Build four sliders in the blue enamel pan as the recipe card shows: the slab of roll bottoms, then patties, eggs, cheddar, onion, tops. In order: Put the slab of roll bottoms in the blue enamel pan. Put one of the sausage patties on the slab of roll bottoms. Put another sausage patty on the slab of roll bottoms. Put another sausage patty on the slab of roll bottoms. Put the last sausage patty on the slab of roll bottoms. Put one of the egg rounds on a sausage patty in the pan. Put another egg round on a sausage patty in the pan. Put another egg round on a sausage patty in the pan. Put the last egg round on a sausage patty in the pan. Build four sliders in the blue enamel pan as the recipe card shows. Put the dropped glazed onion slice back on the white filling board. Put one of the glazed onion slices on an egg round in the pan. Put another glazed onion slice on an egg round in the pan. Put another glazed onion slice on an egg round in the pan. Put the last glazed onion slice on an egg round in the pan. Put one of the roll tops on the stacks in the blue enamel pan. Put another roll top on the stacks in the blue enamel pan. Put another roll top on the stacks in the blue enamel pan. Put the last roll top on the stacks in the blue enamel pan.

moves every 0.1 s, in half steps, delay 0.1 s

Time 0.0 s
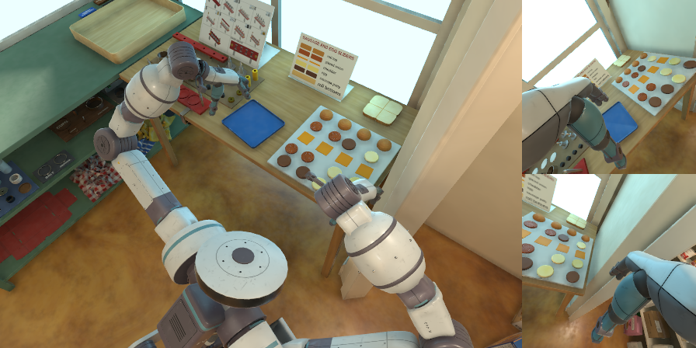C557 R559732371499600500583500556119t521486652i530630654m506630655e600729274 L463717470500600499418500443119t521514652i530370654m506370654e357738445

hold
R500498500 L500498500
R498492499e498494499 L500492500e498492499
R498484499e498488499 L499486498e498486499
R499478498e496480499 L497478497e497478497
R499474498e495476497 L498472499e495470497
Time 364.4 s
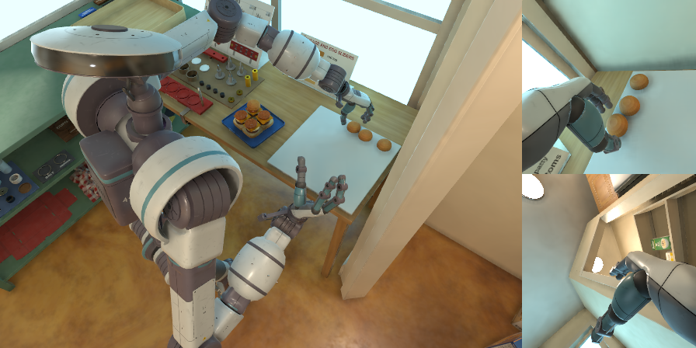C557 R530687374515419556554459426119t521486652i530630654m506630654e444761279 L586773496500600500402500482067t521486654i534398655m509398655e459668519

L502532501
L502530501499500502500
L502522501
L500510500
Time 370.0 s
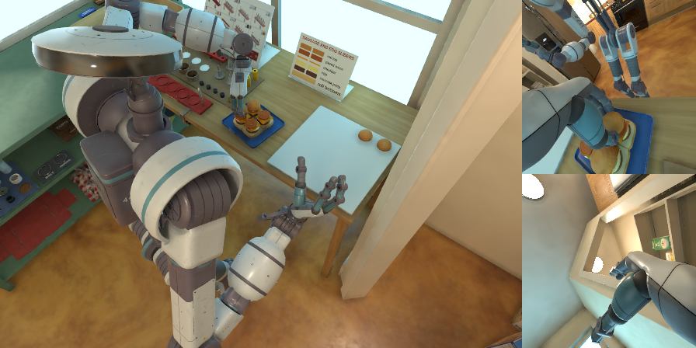C557 R530687374515419556554459426119t521486652i530630654m506630654e444761279 L466763510500600499505501600043t521474653i534411655m509411655e369669538

L501522498
L500506500
hold
hold
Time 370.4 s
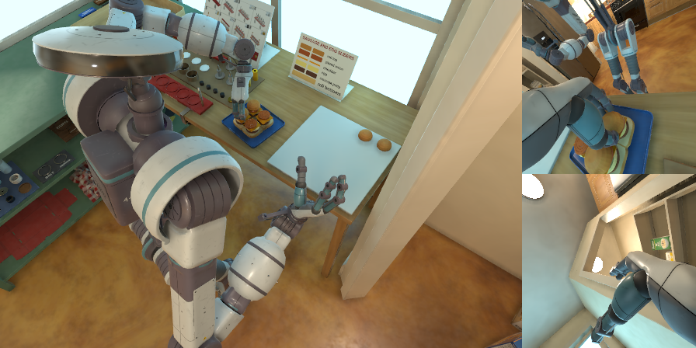C557 R530687374515419556554459426119t521486652i530630654m506630654e444761279 L467768510500600499505501600043t521474653i534411655m509411655e370671538

hold
Lt500502500i500498500m500498500
Lt500507500i500492500m500492500
Lt500511500i500489500m500489500
Lm500490500
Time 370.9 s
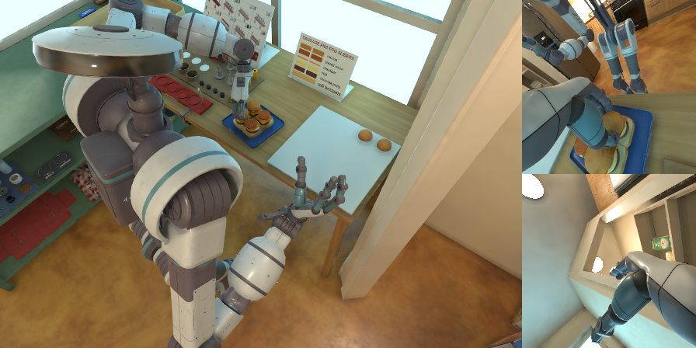C557 R530687374515419556554459426119t521486652i530630654m506630654e444761279 L467768510500600499505501600047t521476653i534408655m509408655e370671538

hold
hold
hold
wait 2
L502482499
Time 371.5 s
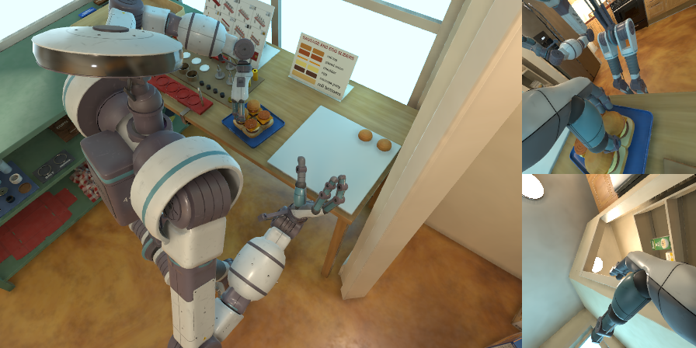C557 R530687374515419556554459426119t521486652i530630654m506630654e444761279 L466768510500600499505501600065t521485653i534400655m509399655e370671538

L511464499e504482501
L535450493500496500500
L561450487499490502500
L588472482499484502500
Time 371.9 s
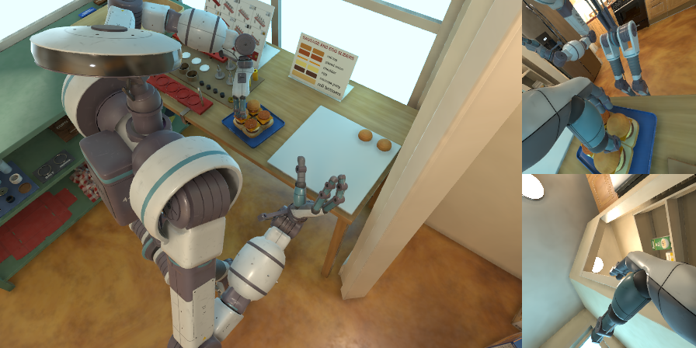C557 R529687374515419556554459426119t521486652i530630654m506630654e444761279 L470761509501600500504500600065t521485653i534400655m509398655e372668538

L605490480500480500500t500501500i500499500e578502508
L611500478500478500500e585504506
L613500480501478498500e586506502
L611500478501478498500e583508497
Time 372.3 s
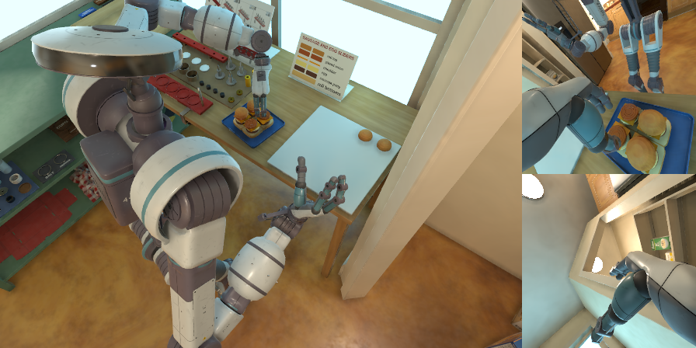C557 R530687374515419556554459426119t521486652i530630654m506630654e444761279 L490758505499600499490500600066t521485653i534399655m509398655e388668540

L611500478501478498500e584506495
L611500478501478498500e583506491
L611502478501478498500e582508487
L613500478501478496500e581506484
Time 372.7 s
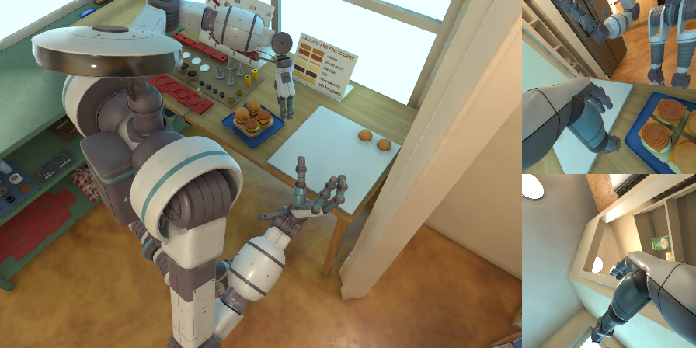C557 R530687374515419556554459426119t521486652i530630654m506630654e444761279 L514758500499600499474500597066t521486653i534399655m509398655e407670539

L611502478501476498500e584506481
L609504477501476498500e582506478
L611498478501478496500e583502474
L611502478501478496500e584506471
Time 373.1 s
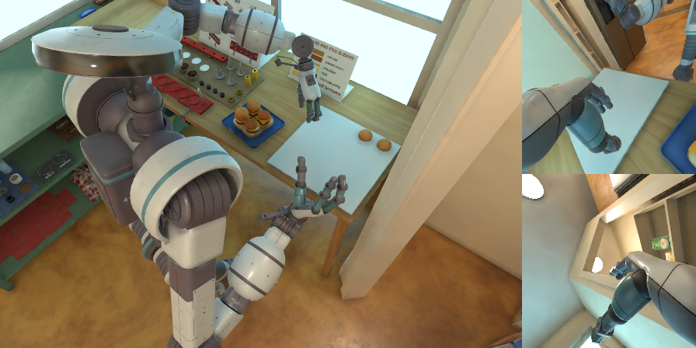C557 R530687374515419556554459426119t521486652i530630654m506630654e444761279 L538757496499600499458500591066t521486653i534399655m509398655e425671535

L611502478502478499500e584506464
L611502478502478499500e585504460
L613502478501478498500i500499500e584504456
L611504478501476498500e583506452
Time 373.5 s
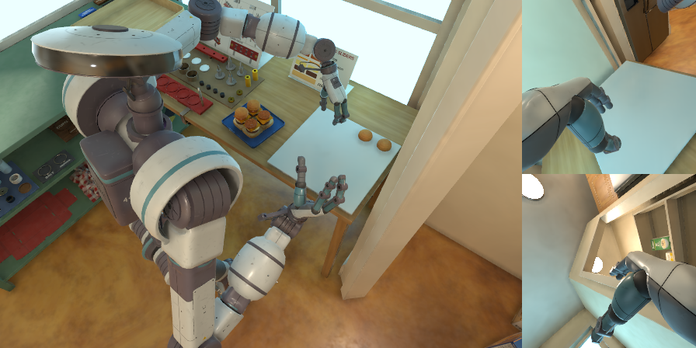C557 R530687374515419556554459426119t521486652i530630654m506630654e444761279 L562757491499600499445500583066t521486653i534399655m509398655e444672527

L611502478503476497500e583504445
L611504480503478497500e584506439
L605514480502478499500e581514437
L572544486502484499500e557530447
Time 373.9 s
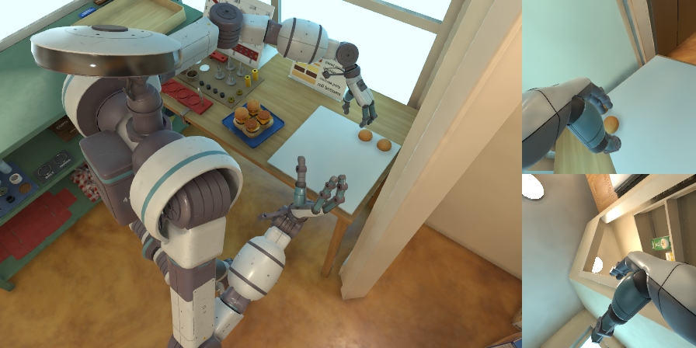C557 R530687374515419556554459426119t521486652i530630654m506630654e444761279 L586757486499600499431500573067t521486653i534398655m509398655e463673515

L539566494e532540463
L512568501e512542478
L499552502e503532488
L499522504e497512495
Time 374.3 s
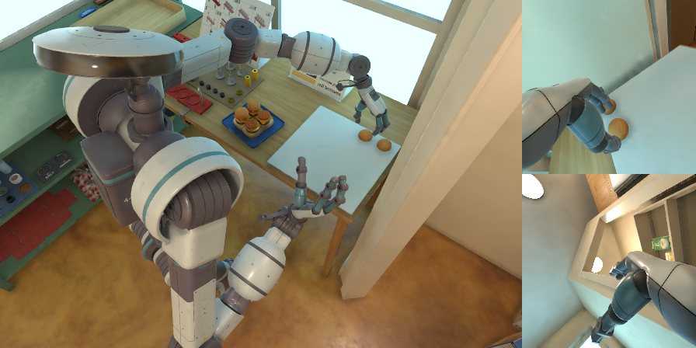C557 R530687374515419556554459426119t521486652i530630654m506630654e444761279 L596770484499600499427500568067t521486653i534398655m509398655e473682505

Le499504498
hold
hold
L499484502
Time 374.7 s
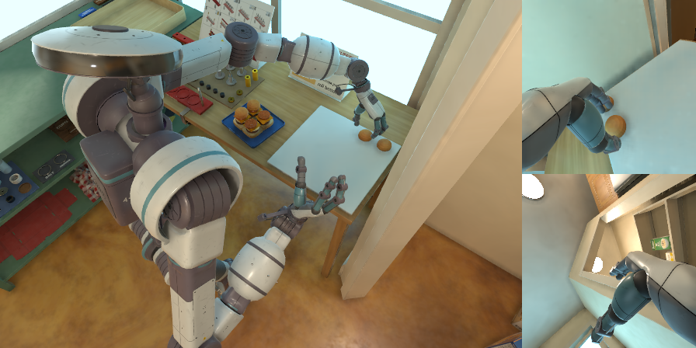C557 R530687374515419556554459426119t521486652i530630654m506630654e444761279 L596772484500600500427500568067t521486653i534398655m509398655e473683505

L499466502
L499440502500498500500
L501432498500494500500e491450520
L501448498498484499500e486450521
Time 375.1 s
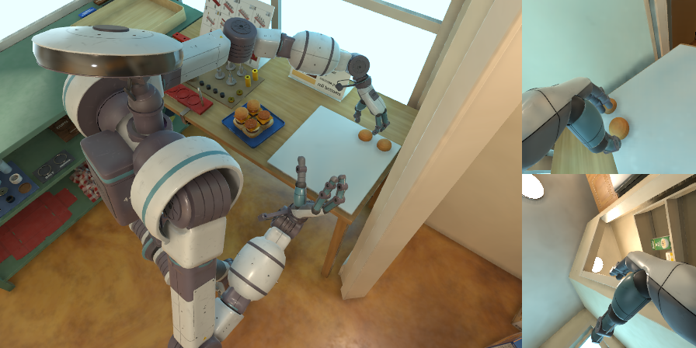C557 R530687374515419556554459426119t521486652i530630654m506630654e444761279 L596765485500600500426500567067t521486653i534398655m509398655e472679507

L500478500498472499500
L500496500500466500500
L501496498500466500500
L501494498500466500500
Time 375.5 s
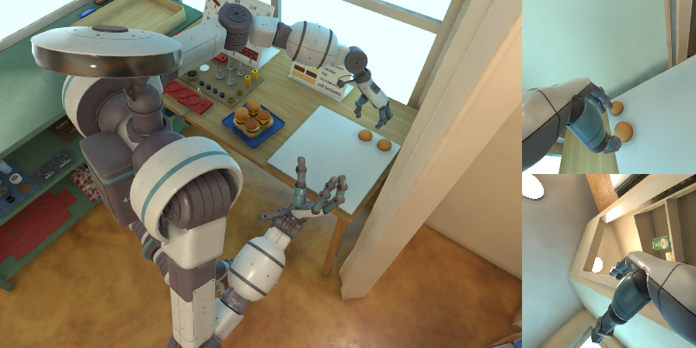C557 R530687374515419556554459426119t521486652i530630654m506630654e444761278 L596758484500600500415500553067t521486653i534398655m509398655e469669511

L500500500500466500500
L501502498500466500500
L500504500500464500500e511448490
L501506498500466500500e512456487
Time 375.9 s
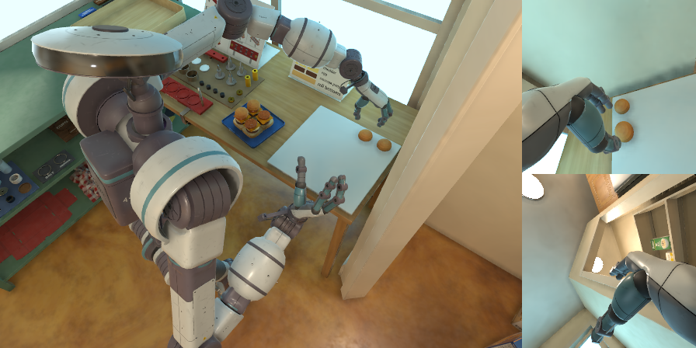C557 R530687374515419556554459426119t521486652i530630654m506630654e444761279 L597758484500600500405500530067t521486653i534398655m509398655e470658511

L501514498500470500500e514472487
L502538501500480500500e507518496
L500564500e497568503
L499566502e492580506
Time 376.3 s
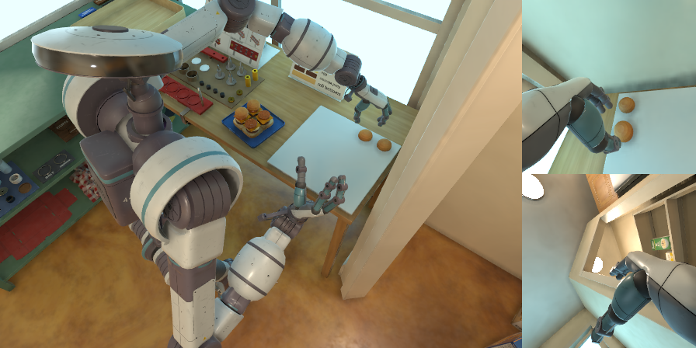C557 R530687374515419556554459426119t521486652i530630654m506630654e444761279 L597762484501600500400501509067t521486653i534398655m509398655e472654509

L503540505e490558506
L499522502e493534502
Le496512501
L501496498
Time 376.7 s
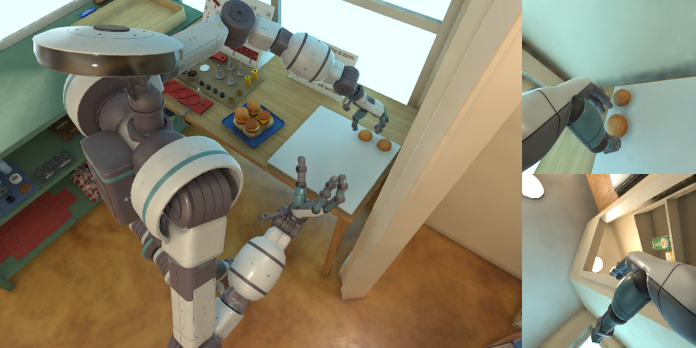C557 R530687374515419556554459426119t521486652i530630654m506630654e444761279 L597772485500600499400500508067t521486653i534398655m509398655e470667510

hold
hold
hold
L501498502
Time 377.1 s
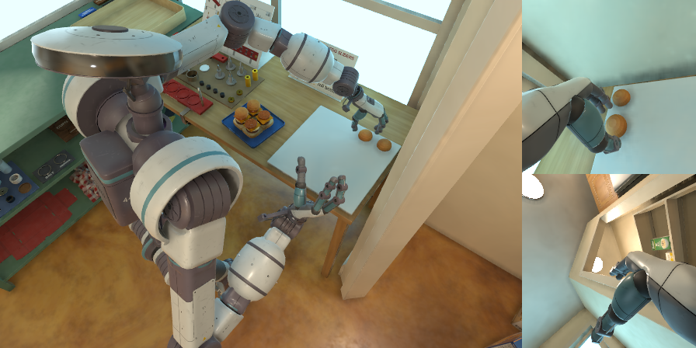C557 R530687374515419556554459426119t521486652i530630654m506630654e444761279 L597772484500600500400500509067t521486653i534398655m509398655e470668510

hold
hold
hold
L502510501
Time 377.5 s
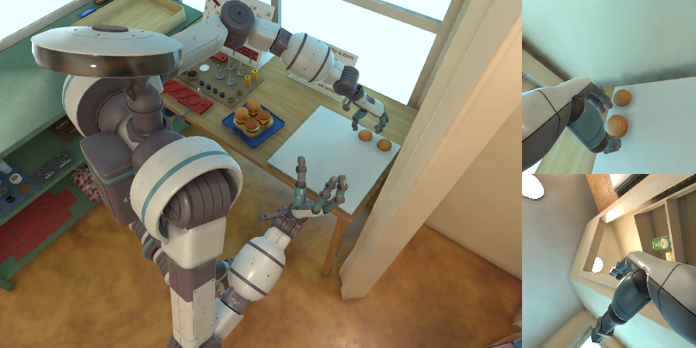C557 R530687374515419556554459426119t521486652i530630654m506630654e444761279 L597772485500600500400500508067t521486653i534398655m509398655e470668510

L502520499
L501530498
L502530501502500501500
L500528500
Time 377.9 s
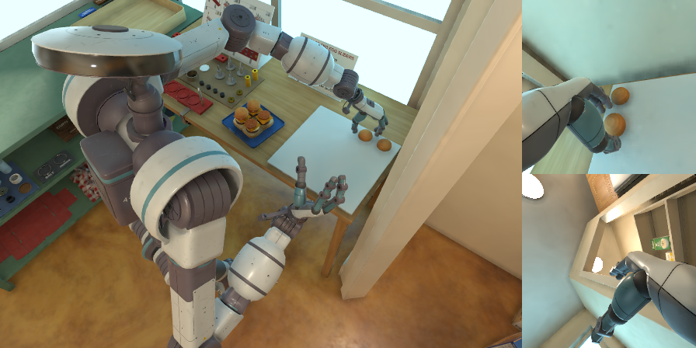C557 R530687374515419556554459426119t521486652i530630654m506630654e444761279 L597777485500600500400500509067t521486653i534398655m509398655e471672509

L500524500
L500512500
L500504500
hold
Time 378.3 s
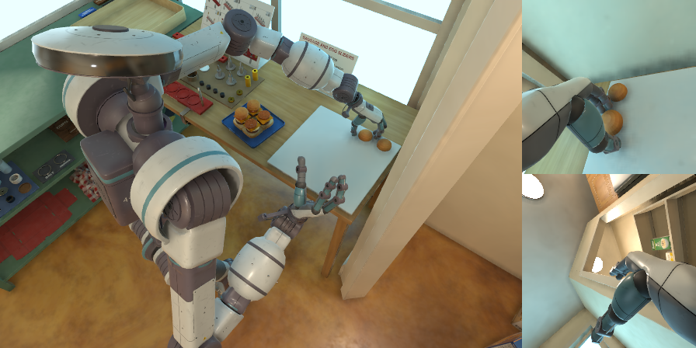C557 R530687374515419556554459426119t521486652i530630654m506630654e444761279 L597780484500600500400500509067t521486653i534398655m509398655e471674508

hold
L500500500499500502500
hold
Lt500496500i500504500m500504500
Lt500493500i500507500m500508500
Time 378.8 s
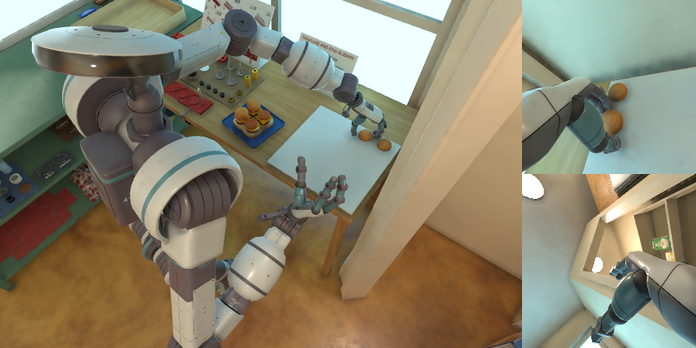C557 R530687374515419556554459426119t521486652i530630654m506630654e444761279 L597780485499600500400499509067t521486653i534398655m509398655e472674508

Lt500490500i500510500m500510500
Lt500490500i500505500m500506500
Lt500497500i500506500m500506500
Lt500497500i500505500
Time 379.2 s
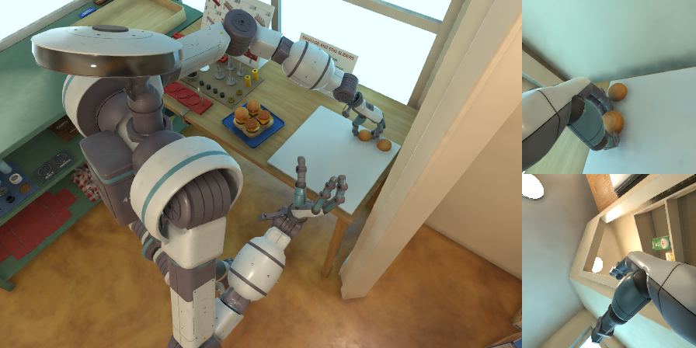C557 R530687374515419556554459426119t521486652i530630654m506630654e444761279 L597780484499600500400499509049t521477653i534407655m509408655e472674508

Lt500500499i499502499m500502499
Lt500497499i499501499m500502499
Li500501500
Lt500497500m500502500
